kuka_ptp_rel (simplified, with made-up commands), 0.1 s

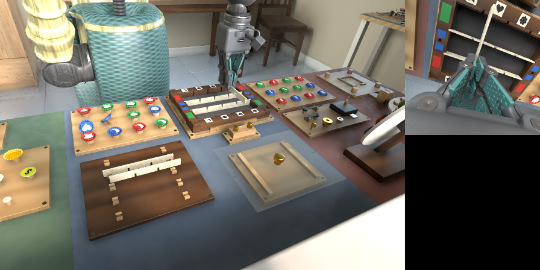R joints 159 0 57 104 -19 -66 60, 488 201 71, -2 -1 -100, 6 -100 1, 2. Torso joints 205. Camera 1049 -156 381, -70 37 -61, 41 91 7

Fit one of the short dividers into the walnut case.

PTP_REL {A1 -0.70, A2 0.07, A3 0.66, A4 0.32, A5 -0.93, A6 0.37, A7 1.47}
GRIP(0.0)
